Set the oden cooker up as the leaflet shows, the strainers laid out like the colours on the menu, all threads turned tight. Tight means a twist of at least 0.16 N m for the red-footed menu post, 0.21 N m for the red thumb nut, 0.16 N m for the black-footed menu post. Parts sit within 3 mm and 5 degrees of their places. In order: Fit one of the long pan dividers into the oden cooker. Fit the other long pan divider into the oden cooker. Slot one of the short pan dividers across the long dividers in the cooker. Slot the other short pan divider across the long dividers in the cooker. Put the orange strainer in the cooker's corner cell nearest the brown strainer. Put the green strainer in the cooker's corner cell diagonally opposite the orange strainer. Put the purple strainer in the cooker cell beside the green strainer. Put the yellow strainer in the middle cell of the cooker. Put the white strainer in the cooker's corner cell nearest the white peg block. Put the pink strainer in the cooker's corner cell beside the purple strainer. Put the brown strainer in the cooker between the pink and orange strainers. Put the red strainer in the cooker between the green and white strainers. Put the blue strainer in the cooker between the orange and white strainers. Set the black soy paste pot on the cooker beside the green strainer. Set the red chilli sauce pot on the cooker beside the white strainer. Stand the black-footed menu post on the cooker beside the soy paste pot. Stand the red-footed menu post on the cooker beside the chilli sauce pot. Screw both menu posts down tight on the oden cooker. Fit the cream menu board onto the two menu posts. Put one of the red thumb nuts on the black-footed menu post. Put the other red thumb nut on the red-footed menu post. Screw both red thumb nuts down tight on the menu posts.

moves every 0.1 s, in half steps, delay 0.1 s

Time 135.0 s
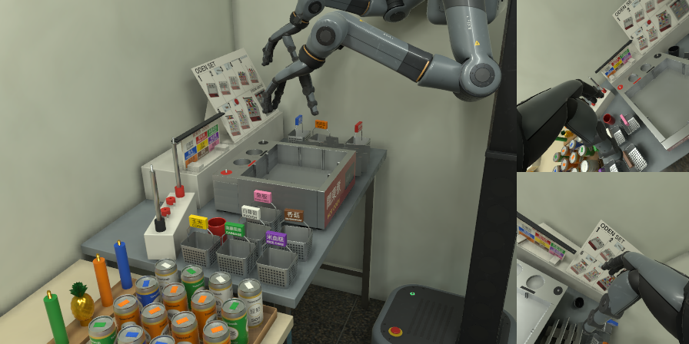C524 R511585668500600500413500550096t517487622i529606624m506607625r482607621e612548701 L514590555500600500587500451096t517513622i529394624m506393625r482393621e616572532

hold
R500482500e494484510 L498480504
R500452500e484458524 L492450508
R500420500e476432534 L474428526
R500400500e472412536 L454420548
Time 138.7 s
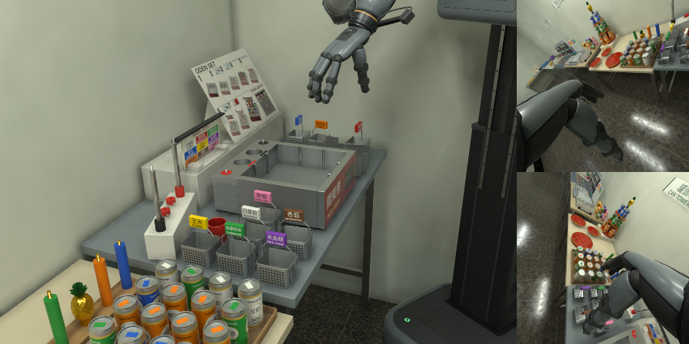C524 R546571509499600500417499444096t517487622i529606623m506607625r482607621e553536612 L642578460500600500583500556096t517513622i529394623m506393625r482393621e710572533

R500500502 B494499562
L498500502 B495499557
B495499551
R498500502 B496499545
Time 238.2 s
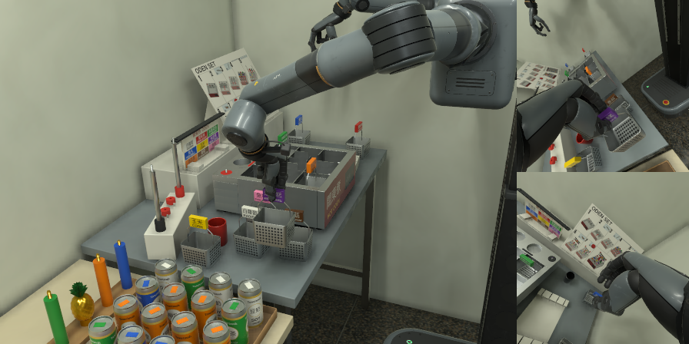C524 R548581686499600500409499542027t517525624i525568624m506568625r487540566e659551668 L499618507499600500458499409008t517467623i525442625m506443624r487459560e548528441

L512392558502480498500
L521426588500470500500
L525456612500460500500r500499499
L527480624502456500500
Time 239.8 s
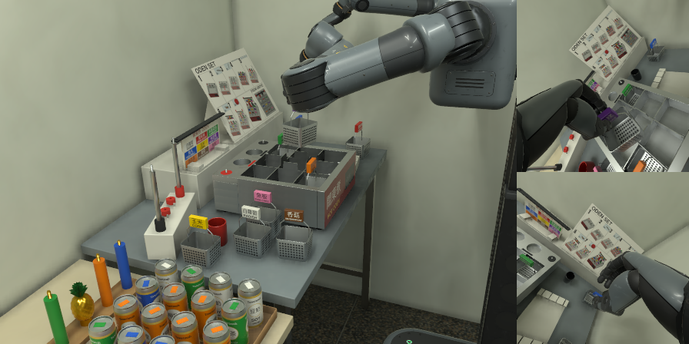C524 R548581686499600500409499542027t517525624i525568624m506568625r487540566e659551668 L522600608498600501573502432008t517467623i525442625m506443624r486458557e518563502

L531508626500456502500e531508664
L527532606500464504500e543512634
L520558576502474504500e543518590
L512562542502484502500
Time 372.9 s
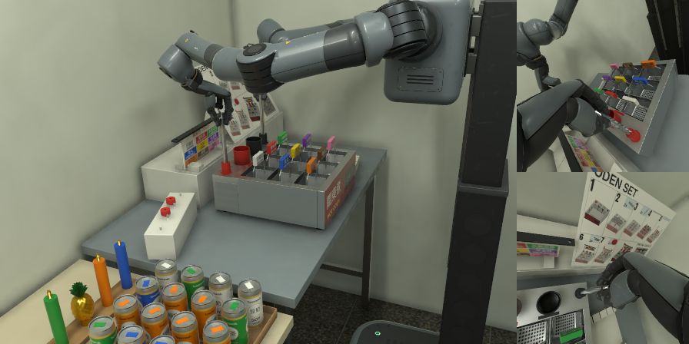C524 R493611659504597478478523595000t514538623i525561625m506547621r486542556e583562677 L464610599507600505408509462003t517462623i525441625m506445624r486457557e495556528

R498500500502564498500t500499500i500501500m500503501 L500500498498546502500i500499500m500498500
R498498500502520498500t501499500i500502500m500504501e486492496 L500500498498510502500t500501500i500498500m500498500
R496498500500472500500t501499499i500502500m500504501e508476512 L500500496498468504500t500501500i500498500m500497500e484502440
R496498500500440500500t501495500i501506500m500510502r500499502 L500500494498432504500t500505500i501495500m500493500r500501501
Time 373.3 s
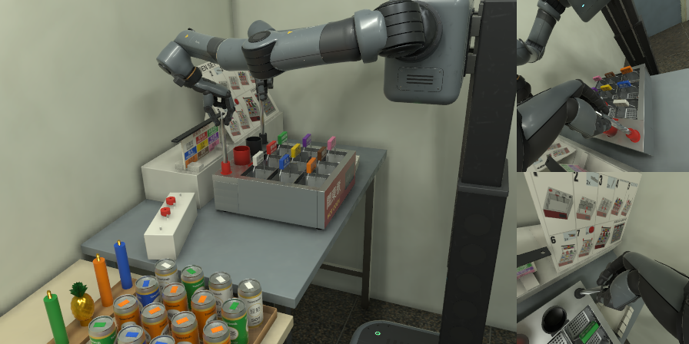C524 R493611659501597477496523597004t514536623i525564625m506548621r486542556e580560676 L464610599506600503404506471009t517465623i525438625m506442625r486457557e496553532

R496498500500422500500t502490500i501509500m500517503r500499505 L502500494498412504500t500508500i501494500m500490500r500501505
R494500502500410500500t502492501i501505500m500521503r500499505 L502498496496400506500i500497500m500491500r500502506e493506366
R494500504500406500500t502496500i500501500m500519502r500499506 L502498500494394506500m500495500r500502506
R498500502498410500500t501499500i500497500m500507501r500499505 L504498502496398504500t500501500m500501500r500501505
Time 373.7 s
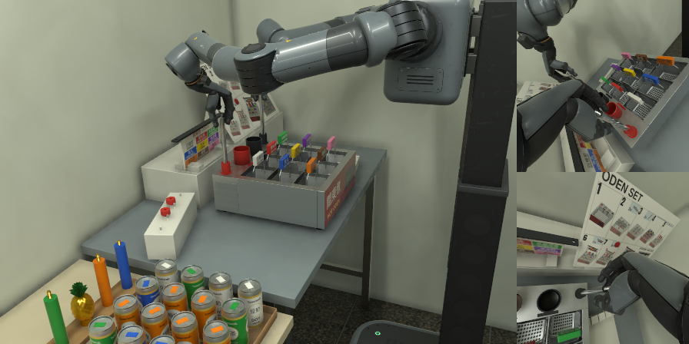C524 R492611659515597483439522576026t516527623i526571625m506570624r487541562e588556680 L463610598499600500447499415023t517472623i525433625m506431625r487459563e494555504

R500500500498414500500i500496500m500498500r500499504 L506498502496402502500
R500500500498416500500m500494500 L506496502496406500500r500500502
R500500500498420500500i500498500r500500501 L508498504496410500500e510508468
R500500500498416500500 L506500504494408498500e516552486
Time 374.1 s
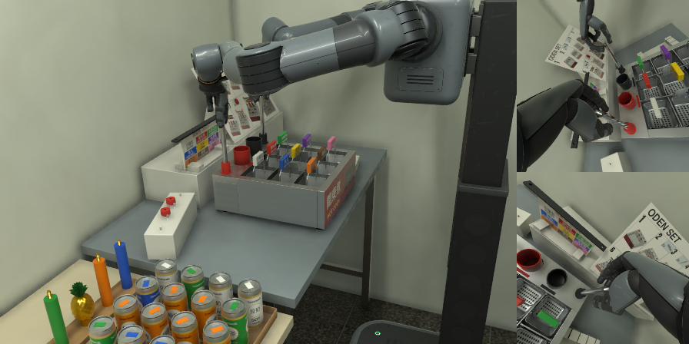C524 R492611659522597494406523525023t516527623i525567625m506567624r487540566e593553682 L464610598500600494515494401022t517473623i525434625m506434625r487460566e496553493

R498500500500408502500 L502500504494398496500
R498498498498402502500 L500500504494390496500
R500498498498402500500t500499500 L500500504494390496500i500502500m500501500
R502500498498402500500t500503500i500495500m500496500 L500500502494390494500t500495500i499506500m500505500
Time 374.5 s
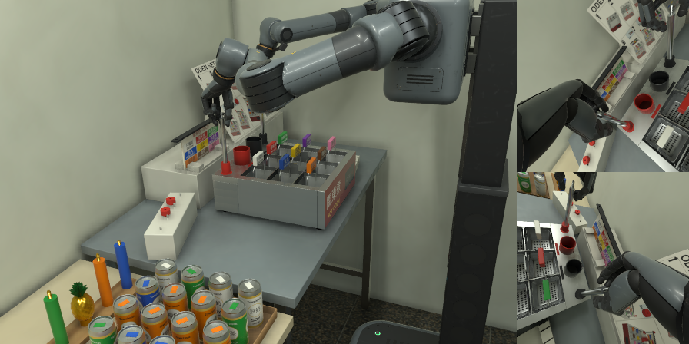C524 R492611659520597510413522457023t516527623i525566625m506566624r487540566e591552682 L465610599509599493581488442022t517473623i525434625m506434625r487460566e497563498

R502500498500402500500 L498500502496390492500i499506500m500505500
R502498498500402500500t500504500i500495500m500496500 L496500500498392492500t500495500i500502499m500505500
R502498498498400500500t500503500i500495500m500496500 L498500498498390492500t500496500i500500499m500505500
R502498498498402500500t500503500i500495500m500496500 L500498496500390492500t500496500m500505500e506514572
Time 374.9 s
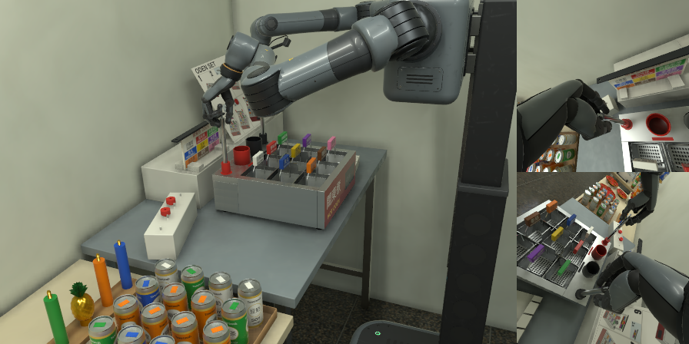C524 R492611660508598521465522409014t517531623i525561625m506561624r487540566e582553679 L464610599518598504596482521011t517467624i525438624m506440625r487460566e498569513

R502500498500402500500t500503501m500495501 L502498498504390492500t500496500m500505500e498488560
R502500500500428500500t500503500i500500499m500495500 L502500498502420496500t500499500m500506500e492472536
R500500500500468500500t500498500m500495500 L500500498500464498500t500499500m500501500
Rt500501500i500498500 Lt502486495i500506498m500505496r500500499
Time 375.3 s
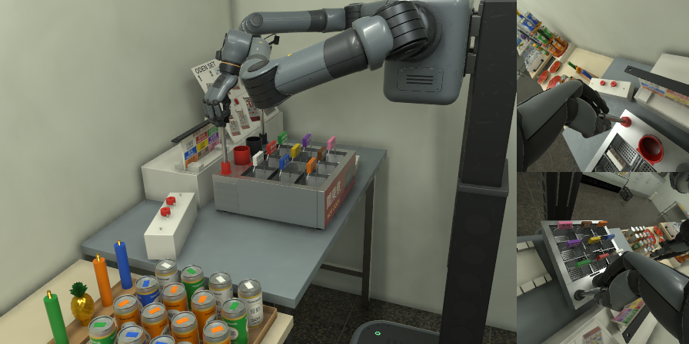C524 R492611659497598521514522403009t517532624i525560624m506555625r487540566e574554675 L464610599516597516568478569007t516466624i525437624m506446625r487460566e497566521

Rt501514496i499491498m500495497r500500499 Lt503475490i499512496m500509494r500500497
Rt503527490i499486495m500490494r500500497 Lt503480492i499509497m500507496
Ri499486494 L498498498t503481492i499511497m500503499r500500497
Rt503523491r500500497 Lt504478491i499513496r500500497
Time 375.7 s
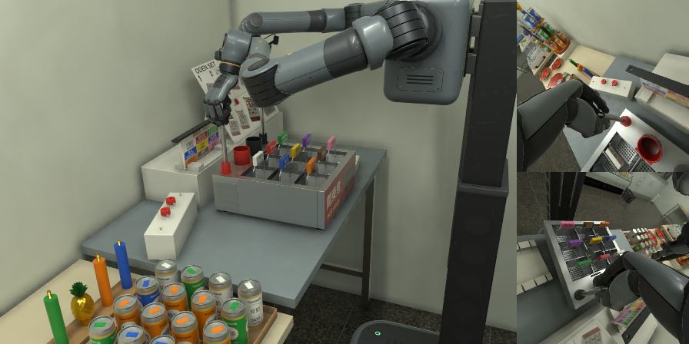C524 R492611660497598522514522403003t516535623i525559625m506550622r487540564e574554675 L465610600516597516568478569001t516462623i525438624m506452621r487460563e497566522

R500500498i499485495m500496498r500500497 Lt504476489i499514495m500505497r500500497
Rr500500497 Lt505473487i499516494m500507496r500500497
Ri499485494r500500497 Lt505471486m500507496r500500497
Lt505471486i499518493m500507496
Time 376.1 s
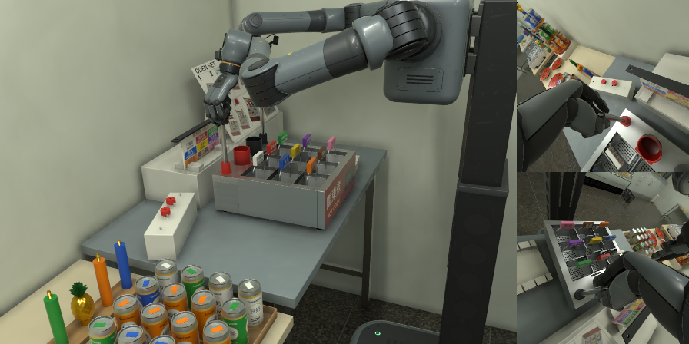C524 R492611660497598522514522403002t516535623i525559625m506550622r487540560e574554675 L465610600516597516568478569000t516461623i525438624m506454620r487460559e497566522

Rr500501497 Lr500499498
R498500500502508500500 L496498498500510500500t506470486e494486492
R498500500502544500500 L494498498500550500500r500499499e486468466
R496500500502580500500t504522492m500497499r500501499 L494498498500592498500
